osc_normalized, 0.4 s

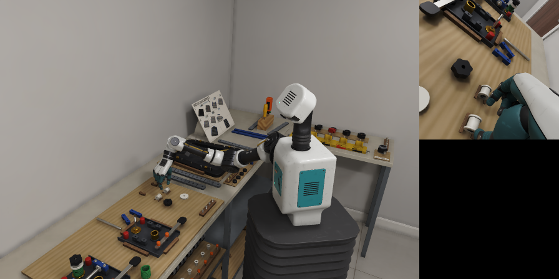R 518 -437 862, 1 0 -100, 61 79 1, 25, tips 15 19 125, 15 75 126, 7 43 74, -10 40 66, -22 39 59. Base. Camera 487 991 1773, -12 -90 -42, -99 13 2

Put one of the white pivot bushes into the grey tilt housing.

[-0.012, -0.026, -0.020, 0.001, 0.001, 0.032, 0.47, 0.000, 0.000, 0.000, 0.000, 0.000, 0.000, 0.000, 0.000, 0.000, 0.000, 0.000, 0.000, 0.000, 0.000, 0.000, 0.000, 0.000, 0.000]
